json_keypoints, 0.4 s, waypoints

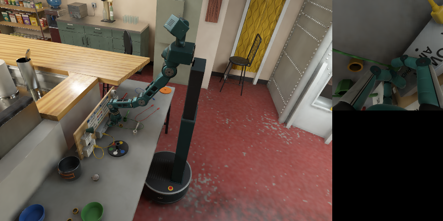R 525 62 31, 34 0 -94, 94 2 34, 27, tips 0 29 107, 16 9 137, -15 9 137. Base. Camera -126 1289 1269, 12 -78 -61, -97 -21 8
{"arm": {"points": [484.3, 62.0, 144.1, 503.4, 61.9, 23.3, 547.5, 62.8, 39.4], "thumb": [0.0, 29.2, 106.9], "index": [15.9, 9.2, 136.9], "middle": [-15.4, 8.9, 136.6]}, "base": [0.0, 0.0, 0.000]}

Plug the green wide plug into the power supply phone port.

{"arm": {"points": [495.0, 61.9, 147.1, 522.6, 62.0, 29.3, 552.1, 62.5, 40.4], "thumb": [0.0, 28.8, 106.9], "index": [-6.3, -2.9, 118.0], "middle": [5.5, -3.0, 118.2]}}
